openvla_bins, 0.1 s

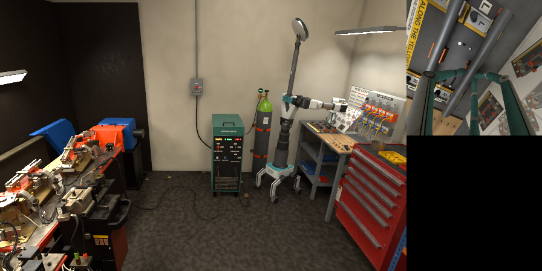R 1608 -150 2925, -1 93 37, 100 2 -2, 13, tips 0 -29 198, 4 3 199, -4 3 199. Base. Camera 1830, 0 -93 -36

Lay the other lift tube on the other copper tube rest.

128 131 129 128 128 128 38 128 128 128 128 128 128 128 128 128 128 128 128
